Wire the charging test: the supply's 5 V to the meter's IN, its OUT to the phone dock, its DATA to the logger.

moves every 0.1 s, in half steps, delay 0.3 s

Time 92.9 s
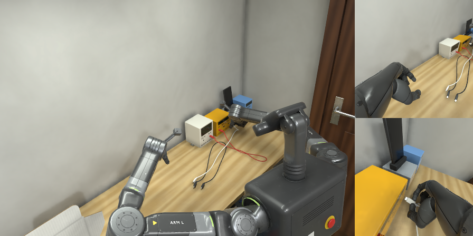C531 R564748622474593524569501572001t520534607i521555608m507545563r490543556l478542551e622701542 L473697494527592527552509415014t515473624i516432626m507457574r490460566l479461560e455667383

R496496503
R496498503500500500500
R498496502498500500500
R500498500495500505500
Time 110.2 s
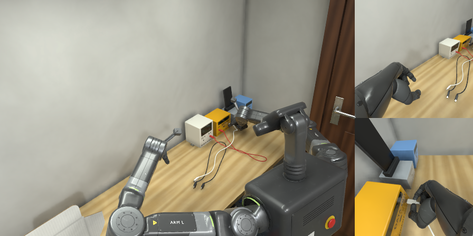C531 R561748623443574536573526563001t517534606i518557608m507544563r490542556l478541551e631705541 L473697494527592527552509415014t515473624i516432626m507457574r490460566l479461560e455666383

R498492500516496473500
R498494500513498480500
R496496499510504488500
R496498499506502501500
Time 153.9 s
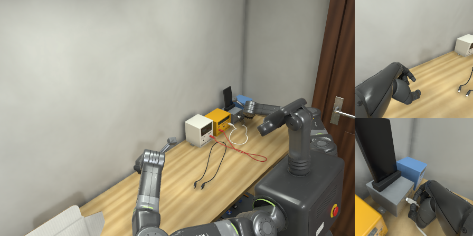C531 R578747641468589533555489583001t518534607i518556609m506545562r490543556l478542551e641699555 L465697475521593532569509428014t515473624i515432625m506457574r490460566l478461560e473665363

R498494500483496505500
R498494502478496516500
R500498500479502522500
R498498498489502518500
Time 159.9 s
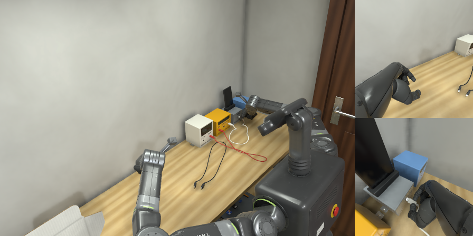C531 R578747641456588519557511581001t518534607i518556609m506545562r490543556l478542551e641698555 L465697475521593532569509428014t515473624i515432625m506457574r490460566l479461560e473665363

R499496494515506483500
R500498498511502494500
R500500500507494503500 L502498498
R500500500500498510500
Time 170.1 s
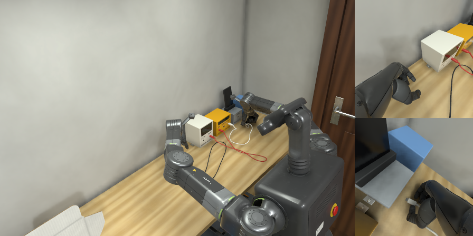C531 R583755636475597498563518575010t518529606i517565608m506543574r490541566l479539559e631698556 L493731562538592508547488413014t515473624i515432625m506457574r490460566l479461560e489679457

R499500496529504505500
R499502496527504505500
R501502496517502503500
hold
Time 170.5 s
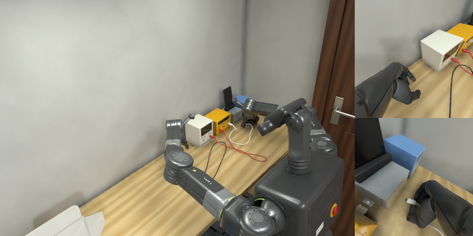C531 R583756636473595518565504576010t518529606i518565608m506543574r490541566l479539559e639699555 L493731562538592508547488413014t515473624i515432625m506457574r490460566l478461560e489679457

hold
Rt499503500i500497500
Rt499505500i500495500
hold
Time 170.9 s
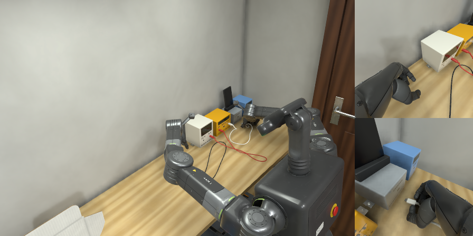C531 R583756636471592525566500575010t518529606i518564608m506543574r490541566l479539559e641699555 L493731562538592508547488413014t515473624i515432625m506457574r490460566l479461560e489679457

Ri501495500
Rt500502500i501495500
Rt500499500i501495500
Ri500499499
Rt500502498i500497497m500500498r500500498l500500499
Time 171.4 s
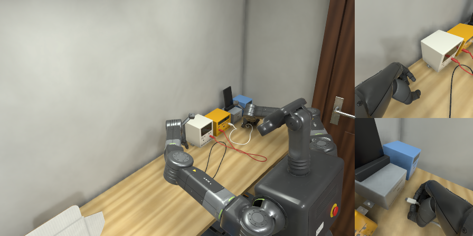C531 R583756636471592525566500575004t518533606i518560608m506543574r490541566l479539559e641699555 L493731562538592508547488413014t515473624i515432625m506457574r490460566l479461560e489679457

Rt501506497i501495496m500500497r500500497l500500497
R499498496i501495497m500500497l501500497
Ri501495498m500500497r500500497
Rt499502500i500497500m500500497r500500497l501501498
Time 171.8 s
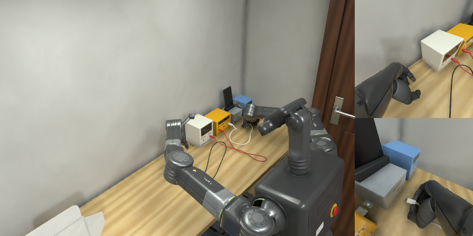C531 R583756636471592525566500575003t518532606i519558607m506543574r490541566l479539559e641700555 L493731562538592508547488413014t515473624i515432625m506457574r490460566l478461560e489679457

Rt499501500m500500497l500500498
Rm500500497r500500497l500500498
Rt500502499i501496498m500500497l500501498
R500496498500500502500t500504498i501495497r500501498
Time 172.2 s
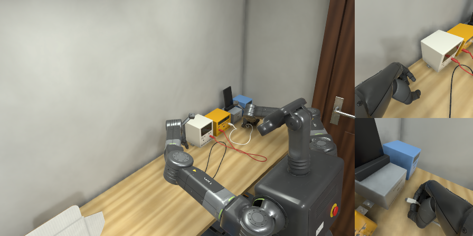C531 R583756636472593525566500575002t518534605i519557607m506544570r490540562l479539556e641700555 L493731562538592508547488413014t515473624i515432625m506457574r490460566l479461560e489679457

R500484498505502507500t501507497i502492496m500501498r500501498
R498468498511504514500m500501498r500501498l500501499
R495464497514506520500t500504498i501495498m500501498r500501498l500501498
R491470497516506524500m500501498r500501498
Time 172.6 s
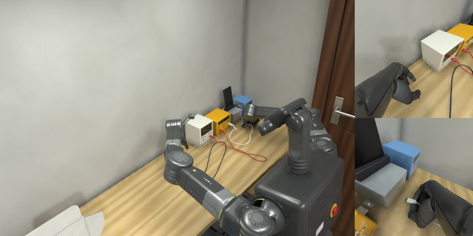C531 R583756636471592525566500575002t518534606i519558608m506544566r490541559l479541553e641699555 L493731562538592508547488413014t515473624i515432625m506457574r490460566l478461560e489679457

R490478502516506524500
R487484506516506522500i500495497r499501499
R491490506
R496494501505500505500
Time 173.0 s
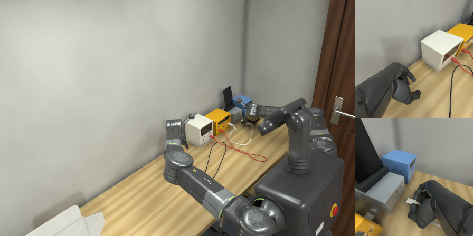C531 R582750636461585534568502573002t517534606i519557608m506545564r490542557l478542551e646699553 L493731562538592508547488413014t515473624i515432625m506457574r490460566l478461560e489679457

R500496498
hold
hold
R496494503498502502500
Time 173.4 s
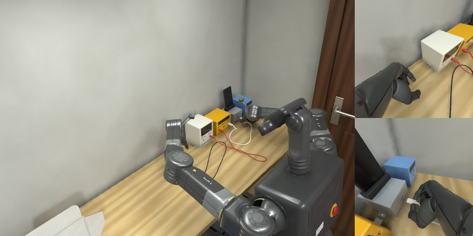C531 R580748638454578541570504572002t517534606i518557608m506545563r490543556l478542551e648700553 L493731562538592508547488413014t515473624i515432625m506457574r490460566l479461560e489679457

R493494505496502503500
R491494506496502503500
R494496503
R496496501
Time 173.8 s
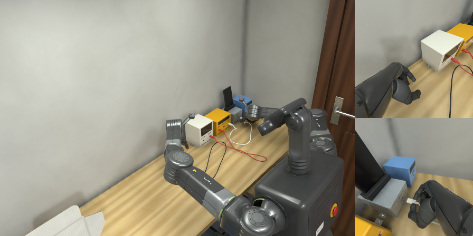C531 R579748639453578541570505571002t517534606i518557608m506545563r490543556l478542551e647700553 L493731562538592508547488413014t515473624i515432625m506457574r490460566l479461560e489679457

R496496499
R496496499495500505500
R498496498492500510500
R502496500504500497500
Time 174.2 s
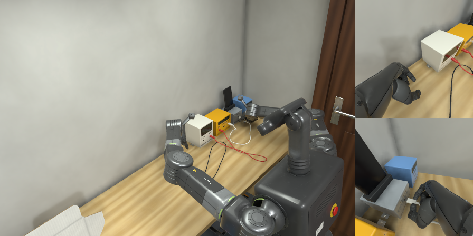C531 R578748640453578540571506571002t517534606i518557608m506545563r490543556l478542551e645700554 L493731562538592508547488413014t515473624i515432625m506457574r490460566l478461560e489679457

R502498500516500485500
R500500498503500495500e494496501
R500498498488500512500
R502496498498500502500t501504498i501494497
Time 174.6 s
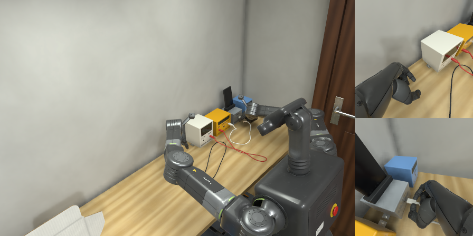C531 R578748640454578542571504571002t517534606i518557608m506545563r490543556l478542551e644701554 L493731562538592508547488413014t515473624i515432625m506457574r490460566l478461560e489679457

R499500496512500488500i501495497
R497500496504500497500
R498496498488500512500r500501499
R500492500496500503500i501494498
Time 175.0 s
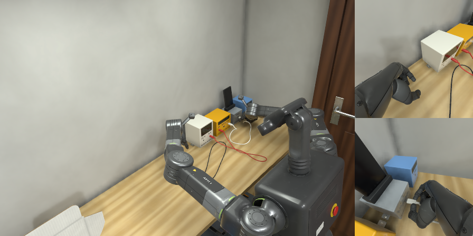C531 R578748640454578542571504571002t517534606i518557608m506545563r490543556l478542551e644700554 L493731562538592508547488413014t515473624i515432625m506457574r490460566l479461560e489679457

R500492498512500488500t501506497i501493497
R497494496507498493500t501507497i501492496
R498496498493496505500t502508496i502491495
R500496500484496513500t501509495i502490494
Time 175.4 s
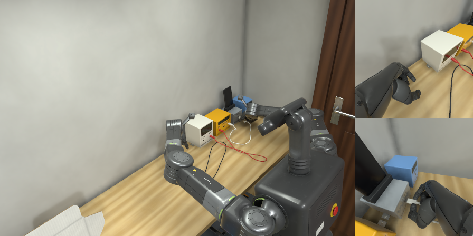C531 R578748640453578540571506571002t517534606i518557608m506545563r490543556l478542551e644700554 L493731562538592508547488413014t515473624i515432625m506457574r490460566l479461560e489679457

R500496498482498515500t502510495i503489494
R497494496484504513500
R495494495490508510500i501488493
R493496497501502506500
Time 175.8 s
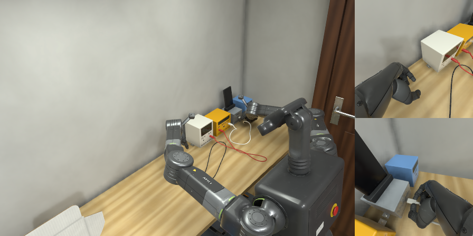C531 R578748640449579535569512572002t517535605i519557608m506545563r490543556l478542551e645700554 L493731562538592508547488413014t515473624i515432625m506457574r490460566l478461560e489679457

R496498499510494500500
R495498497519498491500
R493496495521504482500t505511494e485500505
R493494495518500477500
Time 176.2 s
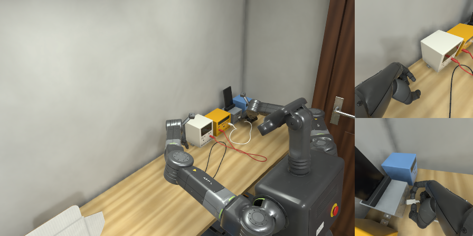C531 R578748640445577534570519569001t516535606i527556608m506545563r490543556l478542551e645700554 L493731562538592508547488413014t515473624i515432625m506457574r490460566l478461560e489679457

R496492499516494473500i494488492
R494494499512498478500
R493496497510504486500
R496498499506502501500t505511494i500488493
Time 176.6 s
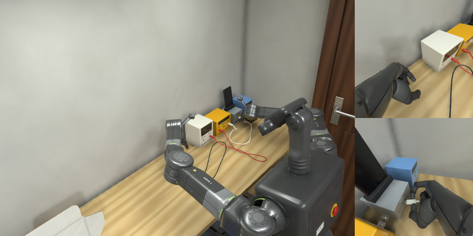C531 R578748640457579544570499571001t516535606i526556608m506545563r490543556l478542551e644700554 L493731562538592508547488413014t515473624i515432625m506457574r490460566l478461560e489679457

R498498500502494510500
R498496502491496516500i502489494
R496496501483502517500
R494496501486504511500
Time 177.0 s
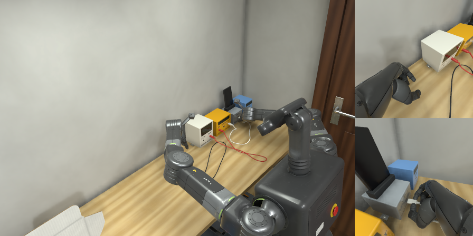C531 R578748640458578547570495571002t518535606i519557608m506545563r490543556l478542551e643700554 L493731562538592508547488413014t515473624i515432625m506457574r490460566l478461560e489679457

hold
hold
hold
hold
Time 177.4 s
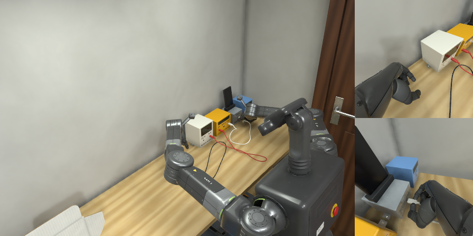C531 R577748640453578540571506571002t518535605i518557608m506545563r490543556l478542551e643700554 L493731562538592508547488413014t515473624i515432625m506457574r490460566l478461560e489679457

Rt503512494i503487492
R496496499502500500500t503515493i503485491
R494496499508498499500t503515492i503485490
R492496499511498496500t504517492i504483490
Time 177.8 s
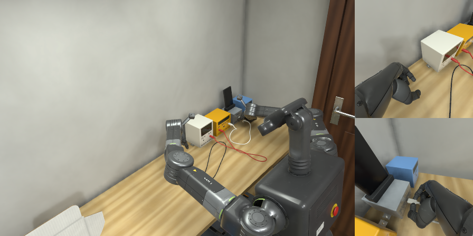C531 R577748640453578540571506570002t519535605i518557608m506545563r490543556l478542551e643700554 L493731562538592508547488413014t515473624i515432625m506457574r490460566l478461560e489679457

R490494500499500496500t503517492
R488492500486504498500
R486492502486504498500
R486496502496500499500
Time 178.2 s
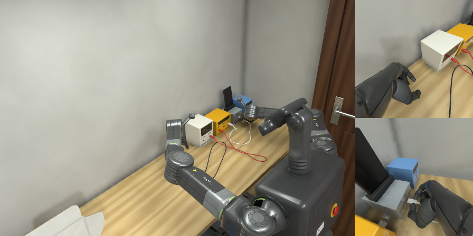C531 R577748640454578543571503571002t519535605i518557608m506545563r490543556l478542551e643700554 L493731562538592508547488413014t515473624i515432625m506457574r490460566l479461560e489679457

R486498502508496501500
R488500502518494501500
R488500502520494501500
R488498502516494499500
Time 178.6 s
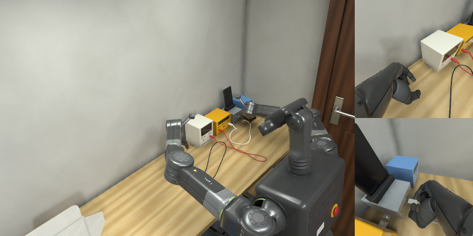C531 R577747641455580539572506569001t517535605i518557608m506545563r490543556l478542551e641700555 L493731562538592508547488413014t515473624i515432625m506457574r490460566l479461560e489679457

R486496500502498500500
R484492501488502500500e479490506
R484492501482504501500e471486509
R482492503486502500500
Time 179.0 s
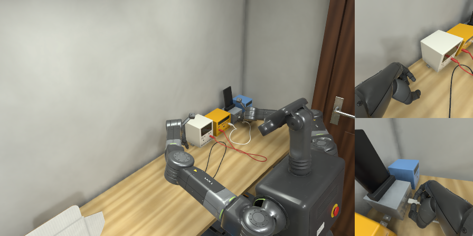C531 R577748641454576547570498572001t517535605i518557608m506545563r490543556l478542551e643701554 L493731562538592508547488413014t515473624i515432625m506457574r490460566l479461560e489679457

R482494503498498500500
R482496503508496501500
hold
hold
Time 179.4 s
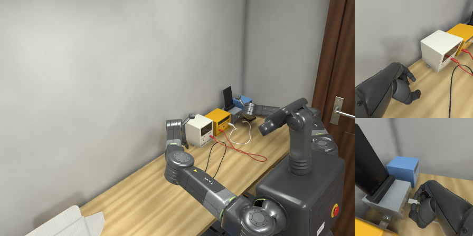C531 R576747642455580541572505569001t517535605i518557608m506545563r490543556l478542551e640699555 L493731562538592508547488413014t515473624i515432625m506457574r490460566l478461560e489679457

hold
hold
hold
R494496499 L493484485502498500500
R499496496 L488468466502496502500e472466466
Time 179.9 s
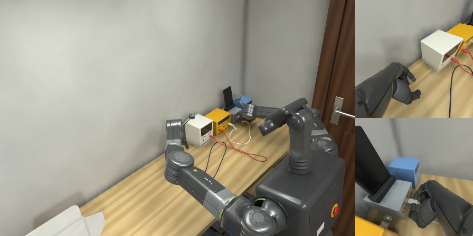C531 R576748642455578543571503570001t517535605i518557608m506545563r490543556l478542551e641700555 L493731562538592508547488413014t515473624i515432625m506457574r490460566l479461560e489679457

R501496496t505516492i504482488 L480452443505494503500e457444440
R501498496 L479446426505492503500e454438425
L475442413507490503500e454436413
R500496498t503512494i503486492 L473444405507490505500e461438405
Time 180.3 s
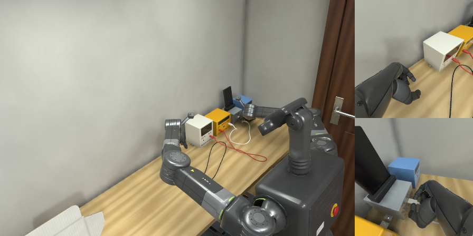C531 R576748642454578542571503570001t517535606i518557608m506545563r490543556l478542551e641700554 L491727557537592510549489414014t515473624i515432625m506457574r490460566l479461560e486676453

R498496498t501504498i501495497 L471450402507490505500e466446400
Rt499500500i500501501 L471454402507490505500
R496496499t499499500i500502500 L470458400505488505500
Rt500498500i500502500 L470460398505488505500
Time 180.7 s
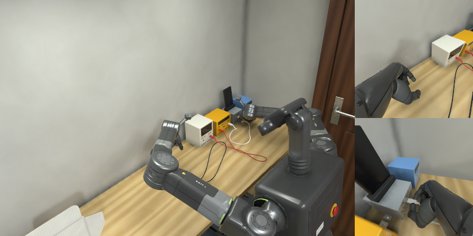C531 R576748641454578542571503571002t519534606i518557608m506545563r490543556l478542551e642700554 L485715537533593518557496418014t515473624i515432625m506457574r490460566l479461560e475659429

R498492498t501497500i500502499 L470464400505490503500e488480397
R500484498t500496500i499503500 L468466398505492503500e492490394
R503468495i499503500 L468468398503492504500e496498395
R507456493t500500499 L468470396503492504500e498512393
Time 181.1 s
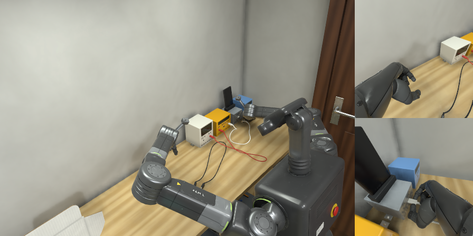C531 R576748642454578542571503571005t518533606i518559608m506545563r490543556l478542551e642699554 L479708520528593525563502422014t515473624i515432625m506457574r490460566l479461560e471654413

R512446486t500501500i500502500m500499505r500498503l500498504 L467470394503494504500e502520392
R517448479m500500506r500499503l500499503 L468474396503496504500e506530393
R517458481m500500506r500498507l501498506 L471478404503496504500e510534407
R514472485i500500499m500500506r500499503l501499504 L473482415e512536419
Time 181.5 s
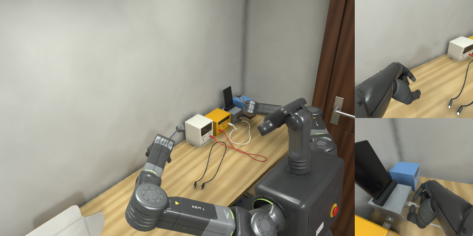C531 R577741641454578542571503571009t518530606i518563608m506545563r490543556l478542551e643698554 L473702499524592530567506426014t515473624i515432625m506457574r490460566l479461560e470654390

Rm500499505r500500502l500500503 L478484433
R502494498m500499504r500500502l500500502 L483490450498500500500
L491494473
L498496490
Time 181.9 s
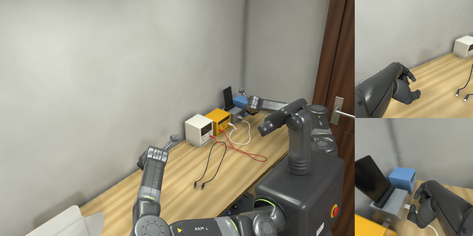C531 R580734637454578542571503571008t518531606i518564608m506544571r490541562l479539557e648695553 L467698480522592532569509428014t515473624i515432625m506457574r490460566l479461560e472661369

Rr500500502l501500501 L502496498500500500500
hold
R499496494500498500500
R490492475500494498500r500499501
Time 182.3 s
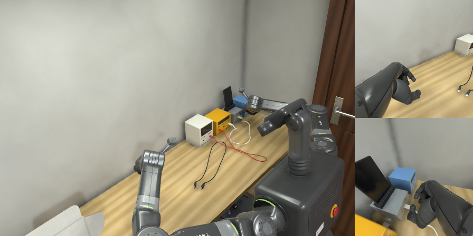C531 R580734638454578542571503571008t518531606i518564608m506544574r490541564l478539559e648695553 L465697475521592531569509428014t515473624i515432625m506457574r490460566l479461560e473664363

R480488453500488498500
R465486427500480498500
R454484411497472496500
R449486403497470496500
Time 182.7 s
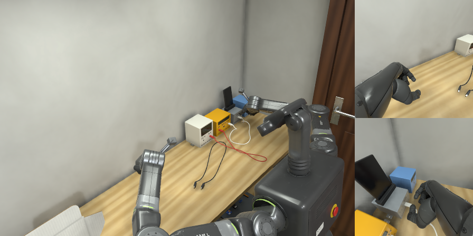C531 R578733633453579540568503574008t518531606i518564608m506544574r490540566l479539559e650695553 L465697475521592531569508428014t515473624i515432625m506457574r490460566l479461560e473664363

R444488402497468496500e511490496
R444490402497466494500
R445488404497464494500
R443492404497462494500
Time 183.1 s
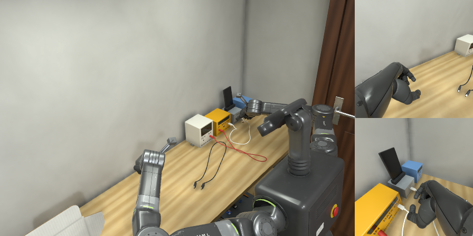C531 R567731613448581529551502586008t518531606i518564608m506544574r490540566l479539559e653694551 L465697475521592532569509428014t515473624i515432625m506457574r490460566l478461560e473664363

R443494404497460494500
R443496404499460494500e485496505
R445496408499462494500e483494507
R444496410499460496500e477496508
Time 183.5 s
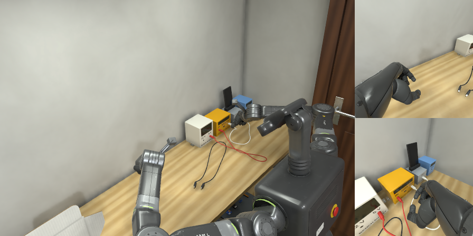C531 R555729593446583514527502596008t518531606i518564608m506544574r490540566l479539559e652693552 L465697475521592532569508428014t515473624i515432625m506457574r490460566l478461560e473664363

R446498414499460494500e473502509
R449498417499460494500e471500509
R451500419501460496500e467500508
R452502423501460496500e465500508
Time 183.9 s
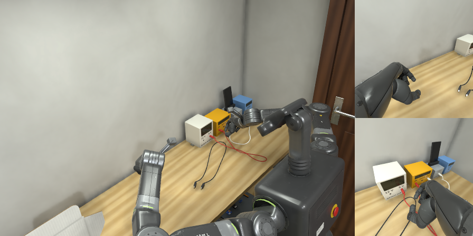C531 R545729576448585500503501600008t518531606i518564608m506544574r490540566l479539559e649693553 L465697475521592531569508428014t515473624i515432625m506457574r490460566l478461560e473664363

R452500425501460496500
R455502429501462496500
R455502431503462495500
R458504432503460495500
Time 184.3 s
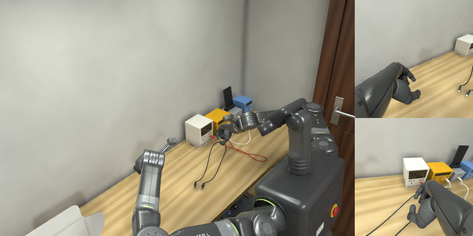C531 R534730559453587486474501597008t518531606i518564608m506544574r490540566l479539559e642693555 L465697475521592532569509428014t515473624i515432625m506457574r490460566l478461560e473664363

R458504434503460495500e458498505
R461506438503460495500e458496505
R461506440504462497500e458498503
R466510443502462498500e460502501
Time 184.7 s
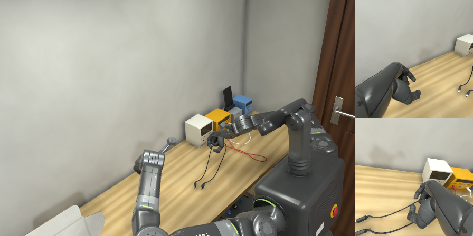C531 R524731543463590475445501584008t518531606i518564608m506544574r490540566l479539559e632694557 L465697475521592532569509428014t515473624i515432625m506457574r490460566l478461560e473664363

R466510445504460497500
R469514451504460497500
R469514453504462499500
R472516456504462499500
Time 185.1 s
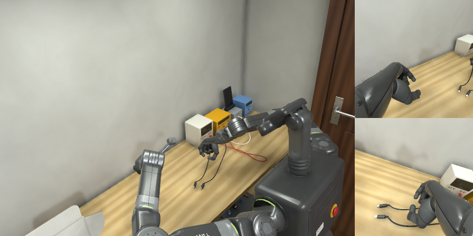C531 R517733532472591469426501568008t518531606i518564608m506544574r490540566l479539559e625693557 L465697475521592532569509428014t515473624i515432625m506457574r490460566l479461560e473664363

R474520458504462499500
R477526461504462499500
R480532467502462500500
R486538476500474500500e477514496
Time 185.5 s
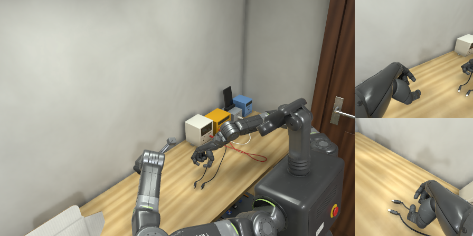C531 R510738521485592465409500541008t518531606i518564608m506544574r490540566l479539559e614695556 L465697475521592532569509428014t515473624i515432625m506457574r490460566l479461560e473664363

R493540485500486500500
R499526494
hold
R502498500
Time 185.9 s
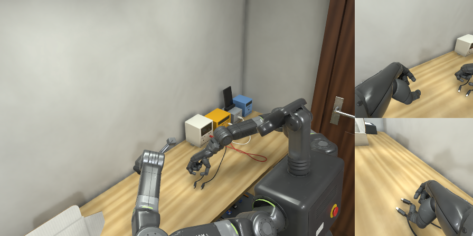C531 R507745516492593464403501523008t518531606i518564608m506544574r490540566l479539559e609697556 L465697475522592532569508428014t515473624i515432625m506457574r490460566l479461560e473664363

hold
R500500500
R494512501500502502500
R489524504500504502500
R489530504500504500500
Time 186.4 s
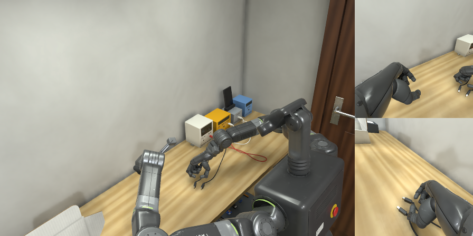C531 R507747515492593464402501522008t518531606i518564608m506544574r490540566l479539559e609699555 L465697475521592532569509428014t515473624i515432625m506457574r490460566l478461560e473664363

R489528504498504500500
R494522501
R500514500500502502500
R502506500
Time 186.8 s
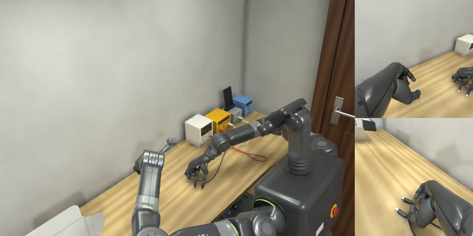C531 R504753516491593463403500524008t518531606i518564608m506544574r490540566l479539559e606702554 L465697475521592532569509428014t515473624i515432625m506457574r490460566l479461560e473664363

R502504500t500499500
hold
hold
Rt499503500i500498500
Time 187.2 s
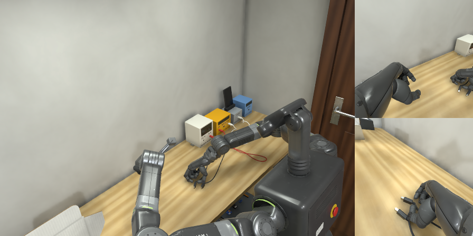C531 R503755516490593464403500525008t518531606i518564608m506544574r490540566l479539559e606704554 L465697475521592532569509428014t515473624i515432625m506457574r490460566l479461560e473664363

Rt500505500i501495500
hold
Ri500495500
Ri500495500
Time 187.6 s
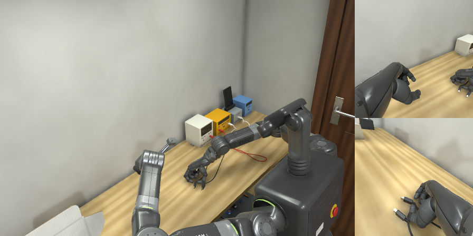C531 R503755516490593464403500525007t517531606i518563608m506544574r490540566l479539559e606704554 L465697475521592532569509428014t515473624i515432625m506457574r490460566l479461560e473664363

Rt500501500i500495500
Rt500502500i501495500
Rt500503500i501495500
Rt500503500i500500499
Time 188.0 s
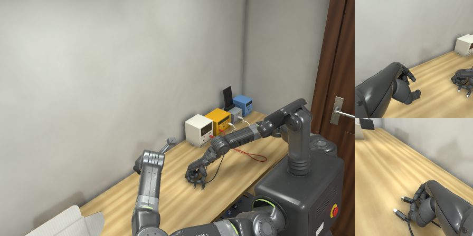C531 R503755516490593464403500525000t518535606i518557608m506544574r490540566l479539559e606704554 L465697475521592532569509428014t515473624i515432625m506457574r490460566l478461560e473664363

Rt500502499i500497498
Rt501505497i501494496m500500497r500501498l500500498
Rt501507496i502491496r500500497
Rm500500497l501500497
